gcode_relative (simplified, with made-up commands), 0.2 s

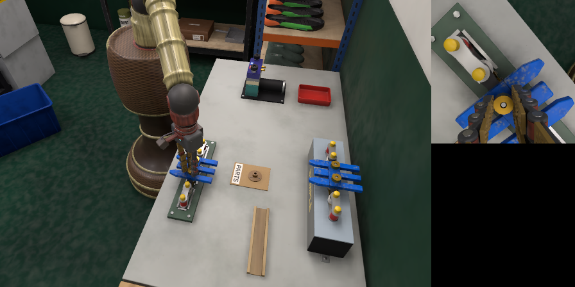R 363 -672 878, 1 0 -100, -74 67 -1, 23. Base. Camera 544 -1264 1623, -11 69 -72, 99 16 0

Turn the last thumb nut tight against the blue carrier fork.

G91 G1 X-0.6 Y0.4 Z0.0 A0.4 B0.0 C-23.0 S0.3
